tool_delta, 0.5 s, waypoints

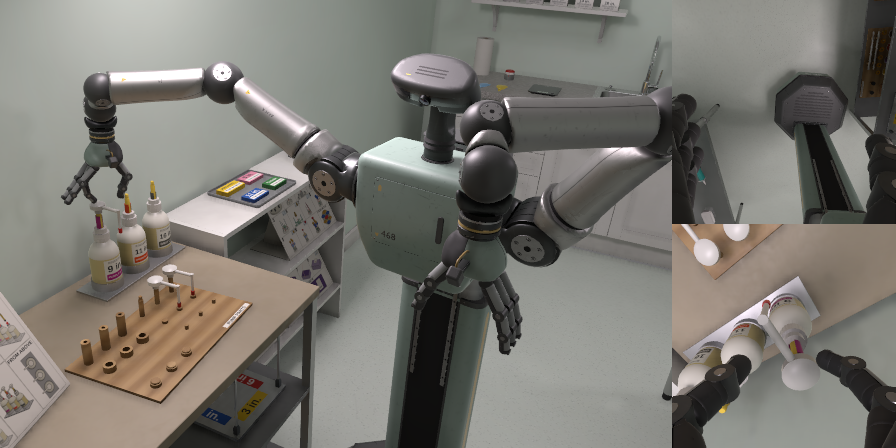R -563 649 1438, -3 100 -3, -78 -5 -62, 51, tips 0 -35 144, 23 102 129, 0 33 146, -23 96 135. L 218 520 758, 0 100 0, -83 0 56, 126, tips 0 76 145, 23 -74 147, 0 -74 147, -23 -74 147. Base. Camera 940, 2 44 90, 100 -5 0

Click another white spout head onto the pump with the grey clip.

R600454603501500490501t500500500i500500500m500500500r500504496 L499500500500500500500 B500500500
